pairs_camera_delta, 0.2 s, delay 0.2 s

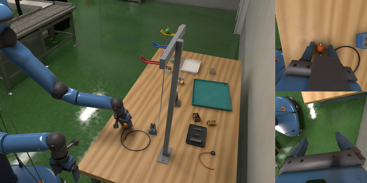R -317 375 1094, 1 80 60, 94 19 -27, 94. L -69 207 1527, 21 61 77, 86 25 -44, 50. Base. Camera 1087, 2 -81 -59

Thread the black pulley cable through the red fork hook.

R: position x=+0 y=+0 z=+0 | L: position x=+1 y=+3 z=+4 rotation rx=+0.0 ry=+0.1 rz=-0.1 grip=-40 | base forward=+0 left=+0 turn_left=+0.0
